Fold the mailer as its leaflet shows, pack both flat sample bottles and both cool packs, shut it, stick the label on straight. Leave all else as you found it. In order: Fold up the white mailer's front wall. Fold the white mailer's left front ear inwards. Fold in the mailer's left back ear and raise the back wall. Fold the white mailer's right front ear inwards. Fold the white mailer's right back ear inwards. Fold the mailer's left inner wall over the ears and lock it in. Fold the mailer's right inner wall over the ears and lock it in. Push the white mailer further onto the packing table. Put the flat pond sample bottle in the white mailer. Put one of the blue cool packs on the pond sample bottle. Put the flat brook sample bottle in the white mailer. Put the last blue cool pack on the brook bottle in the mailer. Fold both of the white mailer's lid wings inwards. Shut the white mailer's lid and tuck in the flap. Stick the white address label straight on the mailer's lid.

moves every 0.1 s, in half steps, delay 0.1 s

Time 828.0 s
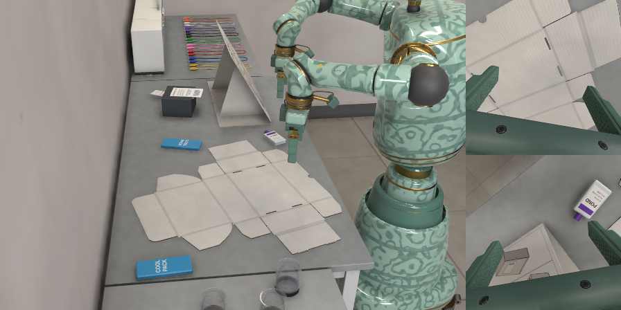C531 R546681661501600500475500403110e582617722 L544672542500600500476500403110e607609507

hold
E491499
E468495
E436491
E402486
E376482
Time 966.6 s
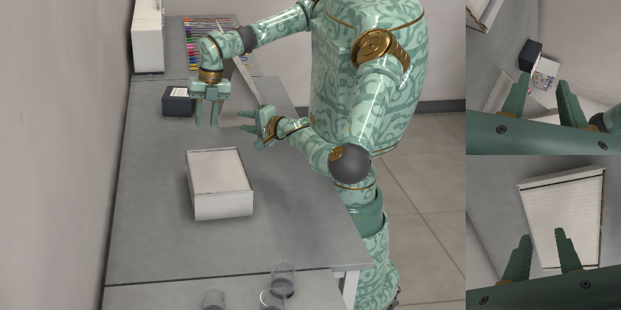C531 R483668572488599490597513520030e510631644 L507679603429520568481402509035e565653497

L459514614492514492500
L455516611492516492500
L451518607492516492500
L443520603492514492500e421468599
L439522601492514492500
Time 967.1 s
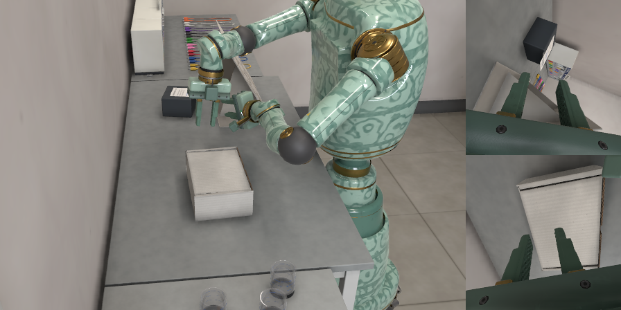C531 R483668572488599490597513520030e510631644 L495683633441529575476405518035e540654522

L435522599492514492500
L431522595492514492500
L429522593492514492500
L435522587492514494500
L459512554
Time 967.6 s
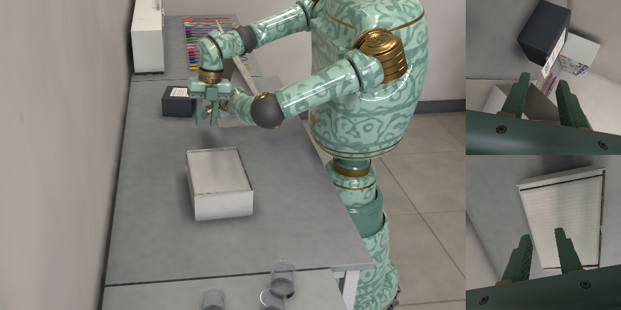C531 R483669572489599490597513520030e510631644 L477689660454538580473408528035e525644551

L484502518
hold
hold
hold
hold
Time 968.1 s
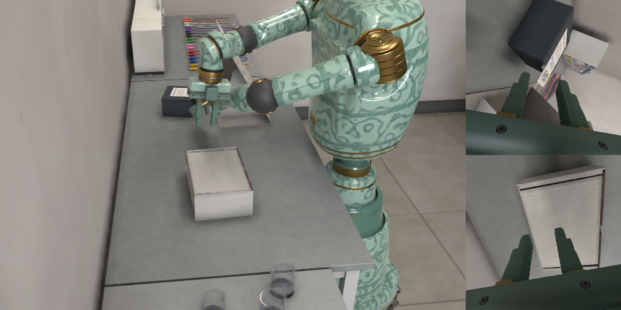C531 R483668571488599490597513520030e510631644 L472691666457540581473409530035e524641562

hold
hold
hold
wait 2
L502506522504494502500
L501514544508488504491
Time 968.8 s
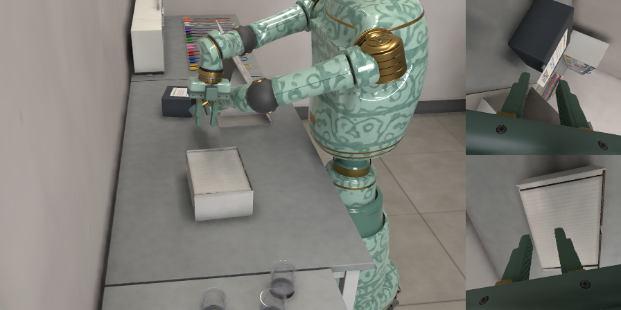C531 R483668572488599490597513520030e510631644 L472691667457540581472409530035e524641562

L501518556508486506500
L499516554508484508500
L499512550508482508500
L499508544506480506500
L500504536504484506500
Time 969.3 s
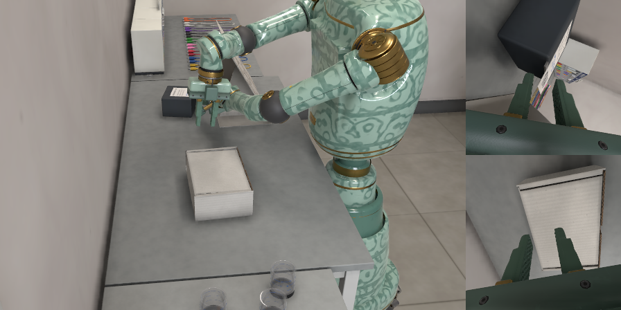C531 R483668572488599490597513520030e510631644 L472696680444531577474405520026e534655576

L500502524504488504500
L500502510
hold
hold
hold
hold
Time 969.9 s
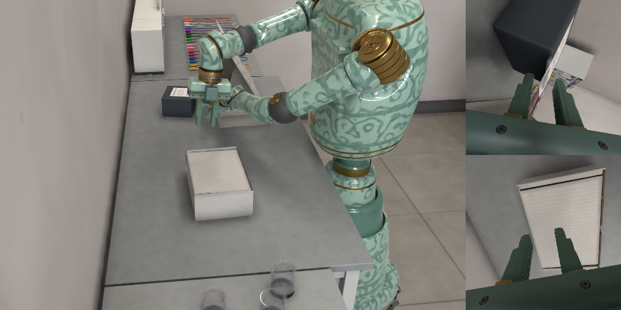C531 R483668572488599490597513520030e510631644 L472696685438529573475405516026e541660584

L502498502500500500494
hold
L502496500500500500494
L502494500
L502494500500500500495
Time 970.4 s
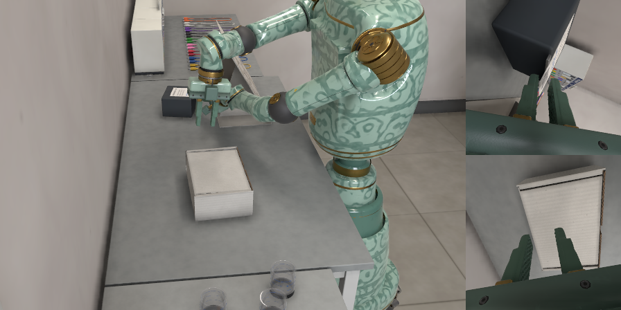C531 R483668572488599490597513520030e510631644 L472696685438529573474405516014e540660584

L502492496502502502500
L500470472508508506497
L499448442516514510500
L499452412516518510497
L505466402514520508500
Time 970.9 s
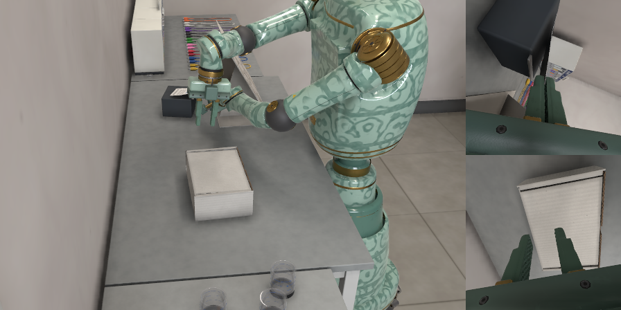C531 R483668572488599490597513520030e510631644 L472689677442520579480403510000e538662574

L517478400510512506500
L531484400506502504500
L543488403502494502500
L551490405502490502500e535512398
L553490407502490502500
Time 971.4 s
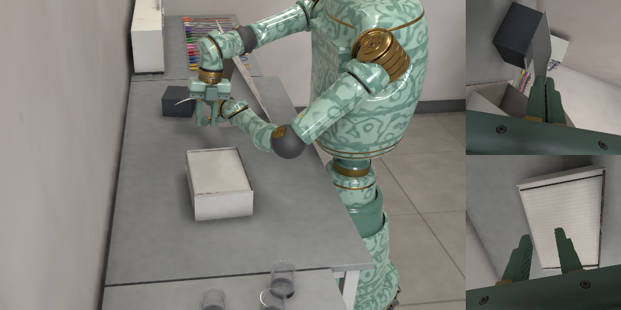C531 R483668572488599490597513520030e510631644 L477684653445514582484402506000e540665544

L553492409502490502500
L551490407502488502500
L551492407502488502500
L545492405502488502500
L539494400502488502500
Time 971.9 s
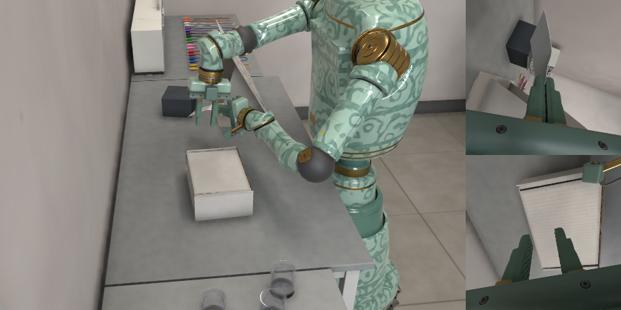C531 R483668572488599490597513520030e510631644 L493682625436512576485401503000e555668520

L531496396502488502500
L523496394502488502500
L517498394500488502500
L511500394500488502500
L509500392502488502500e588480461
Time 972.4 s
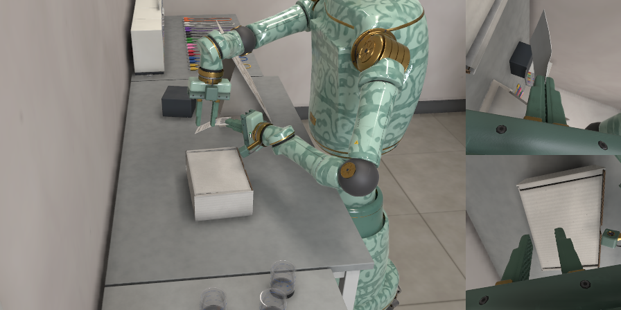C531 R483668572488599490597513520030e510631644 L499681598428511568486401501000e577665502

L509498392502488502500e596486473
L509498394502488502500
L509500394502488502500
L509500392500488502500
L507502398500488502500
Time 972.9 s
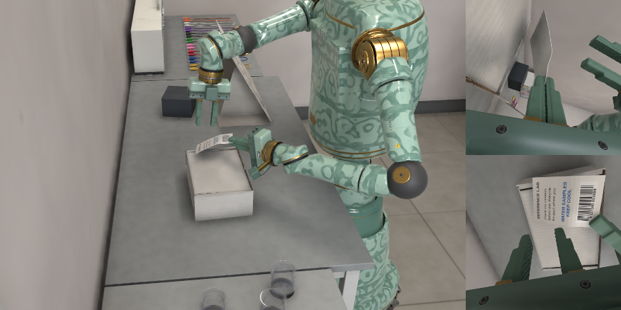C531 R483668572489599490597513520030e510631644 L502681569421509561487401498000e603663497

L505500434
hold
L498500496
L500500500500498500500
hold
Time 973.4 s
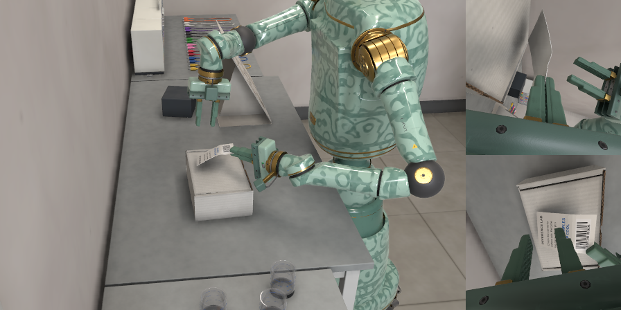C531 R483669572488599490597513520030e510631644 L503681557419509558488401498000e615665502

hold
R500520484498502502470 L504526500500494500500
R498540468498504504500 L506552498500490500500
R498550460498504506500 L506550498500492500500
R496546462496504506500 L504534498500494500500
